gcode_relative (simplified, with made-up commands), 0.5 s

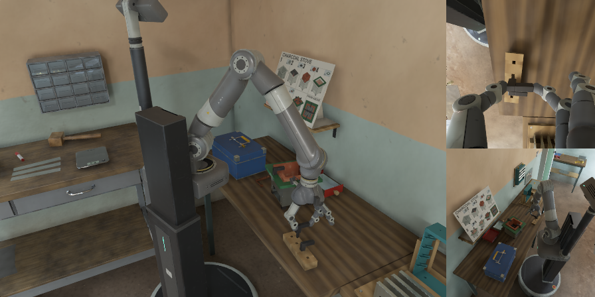R 193 -446 116, -5 2 -100, 93 -38 -5, 48, tips 0 -38 175, 30 102 173, 0 34 178, -30 105 171. Base. Camera -662 -985 931, 59 67 -45, 73 -68 -5

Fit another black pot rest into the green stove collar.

G91 G1 X82.6 Y67.6 Z74.4 A-0.3 B-2.0 C33.6 S33.1
M100 (thumb) 0.0 -1.0 1.2
M100 (index) 0.0 -4.4 2.0
M100 (middle) 0.0 2.3 1.2
M100 (ring) 0.0 -7.0 3.6
